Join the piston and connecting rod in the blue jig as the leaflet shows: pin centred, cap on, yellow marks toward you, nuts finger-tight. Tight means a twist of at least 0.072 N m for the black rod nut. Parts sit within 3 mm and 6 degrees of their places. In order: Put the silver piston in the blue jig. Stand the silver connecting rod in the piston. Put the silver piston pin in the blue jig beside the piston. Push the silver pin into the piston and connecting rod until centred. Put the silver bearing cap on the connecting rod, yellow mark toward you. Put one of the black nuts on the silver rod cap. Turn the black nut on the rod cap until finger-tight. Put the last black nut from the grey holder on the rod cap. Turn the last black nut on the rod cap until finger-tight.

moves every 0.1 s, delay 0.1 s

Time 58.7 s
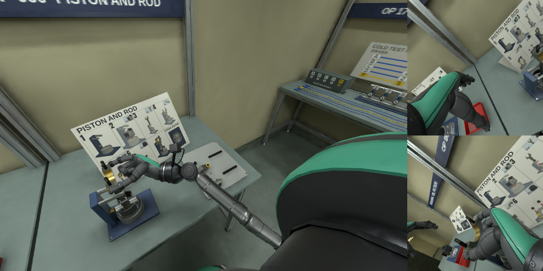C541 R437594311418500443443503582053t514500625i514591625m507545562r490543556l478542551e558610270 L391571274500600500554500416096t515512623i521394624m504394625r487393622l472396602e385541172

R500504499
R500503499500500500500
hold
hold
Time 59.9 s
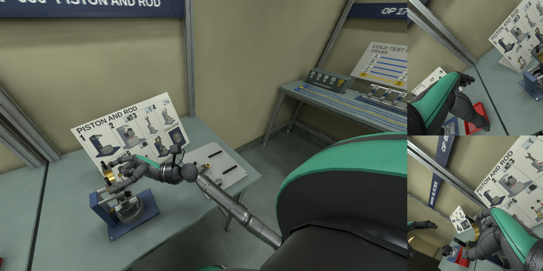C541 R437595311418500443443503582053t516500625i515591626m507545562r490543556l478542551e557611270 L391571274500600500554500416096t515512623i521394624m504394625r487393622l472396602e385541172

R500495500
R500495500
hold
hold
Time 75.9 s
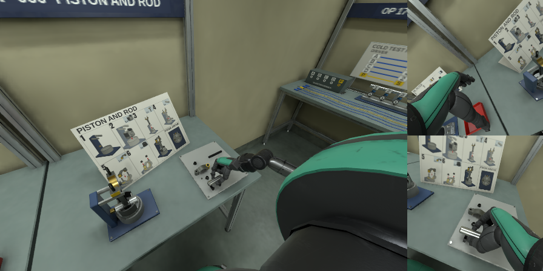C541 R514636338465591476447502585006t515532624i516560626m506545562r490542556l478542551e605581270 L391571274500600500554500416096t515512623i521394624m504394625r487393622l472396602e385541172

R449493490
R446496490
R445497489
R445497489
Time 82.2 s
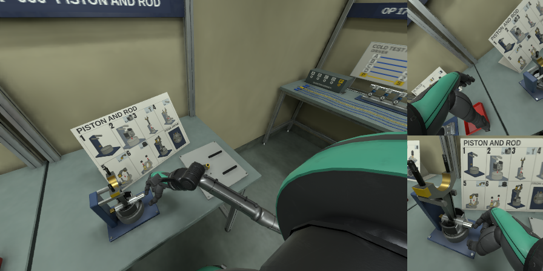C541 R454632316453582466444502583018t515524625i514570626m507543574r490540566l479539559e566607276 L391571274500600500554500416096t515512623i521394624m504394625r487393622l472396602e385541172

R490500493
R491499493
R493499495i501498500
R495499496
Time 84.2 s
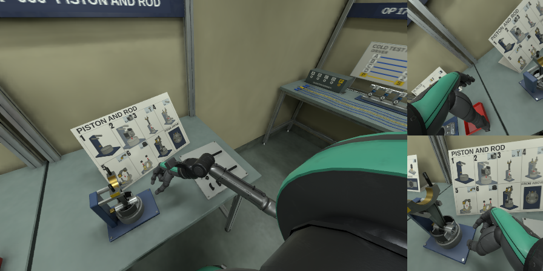C541 R459628325445574462445502584017t515524625i515569626m507543574r490540566l479539559e571605279 L391571274500600500554500416096t515512623i521394624m504394625r487393622l472396602e385540171

hold
R501500500
hold
hold
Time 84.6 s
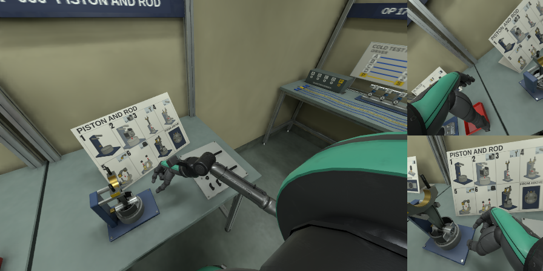C541 R460627325444574462446502584017t515524625i515569626m507543574r490540566l479539559e572605280 L391571274500600500554500416096t515512623i521394624m504394625r487393622l472396602e385541172

hold
R516497511504499494500t500498500i500502500
R532494522508499488500
R542492529511499484500
R543493529511500484500
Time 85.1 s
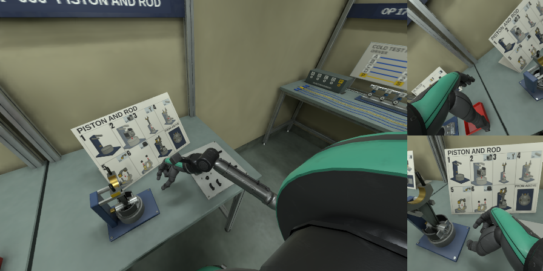C541 R466627330451580466445502584019t515523625i515571626m507543574r490540566l479539559e575602283 L391571274500600500554500416096t515512623i521394624m504394625r487393622l472396602e386541172

R542493529511499484500
R541493528510499484500
R540494527510499484500
R540496527511500484500
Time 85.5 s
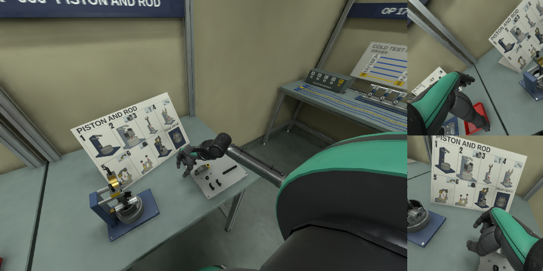C541 R483624342470593478445502583020t514522625i515571626m507543574r490540566l479539559e584594289 L391571274500600500554500416096t515512623i521394624m504394625r487393622l472396602e385541172

R539503526511499484500
R537509524510499484500
R529514519508499487500
R521514513506500490500
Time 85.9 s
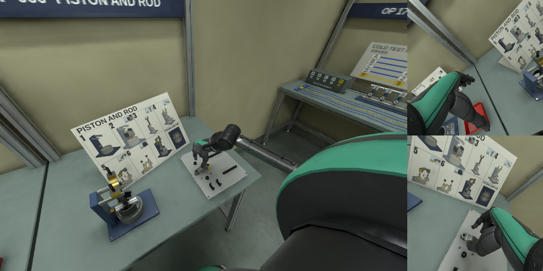C541 R500626352491599492444502583020t515522625i515571626m507543574r490540566l479539559e590587292 L391571274500600500554500416096t515512623i521394624m504394625r487393622l472396602e385541172

R512511507504500494500
R506506504
R502503501501500499500
hold
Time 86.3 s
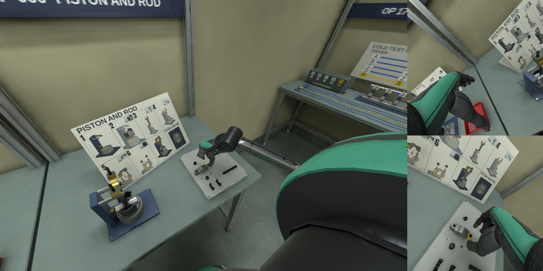C541 R507630357501600498444502583020t515522625i515571626m507543574r490540566l479539559e592585292 L391571274500600500554500416096t515512623i521394624m504394625r487393622l472396602e385541172

hold
R500499500
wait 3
R491510501
R484520502
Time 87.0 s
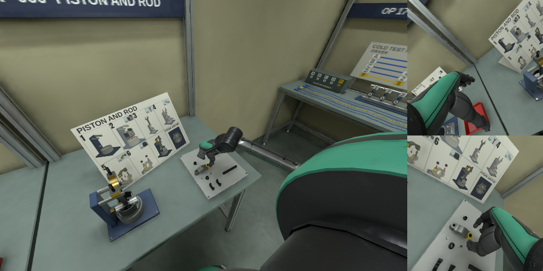C541 R507630357501600499444502583020t515522625i515571626m507543574r490540566l479539559e592585292 L391571274500600500554500416096t515512623i521394624m504394625r487393622l472396602e385541172

R485525501
R492521501
R497515500
R500509500
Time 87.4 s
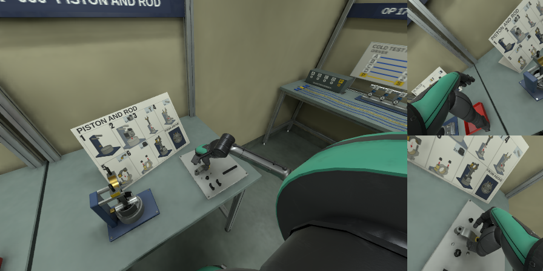C541 R502639357501600498444502583020t515522625i515571626m507543574r490540566l479539559e587590292 L391571274500600500554500416096t515512623i521394624m504394625r487393622l472396602e385541172

R500505499
hold
hold
hold
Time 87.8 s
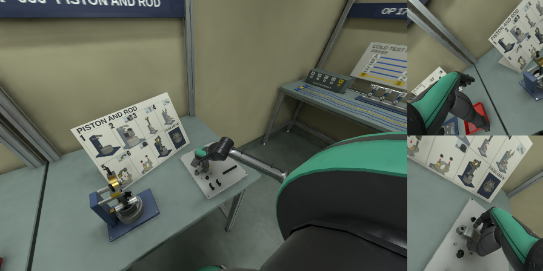C541 R501641357501600499444502583020t515522625i515571626m507543574r490540566l479539559e586591292 L391571274500600500554500416096t515512623i521394624m504394625r487393622l472396602e385541172

Rt500506500i500494500
hold
Rt500506500i500493500
Rt500505500i500493500
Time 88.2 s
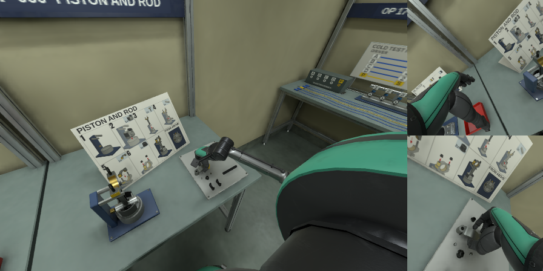C541 R502641357501600499444502583013t515527625i515566626m507543574r490540566l479539559e586591292 L391571274500600500554500416096t515512623i521394624m504394625r487393622l472396602e385541172

Rt500505500i500493500
Rt501500500i501493500
Rt501505498i501494498
Rt501513496i502486495m500500498r500500498l500500498
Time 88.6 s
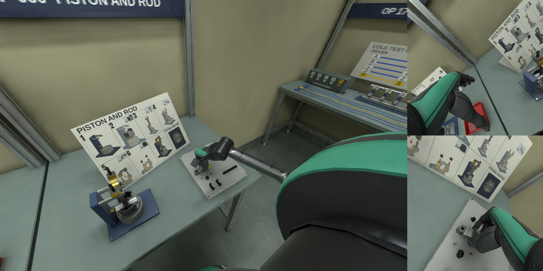C541 R502641357501600499444502583009t515528625i515561627m507543574r490540566l479539559e586591292 L391571274500600500554500416096t515512623i521394624m504394625r487393622l472396602e385541172

Rt502523493i504481492m500500497r500500497
Rt502523492i504480491m500500497l501500497
Rt502523492i503479491m500500497r500500497
Rm500500497r500500497l501501498
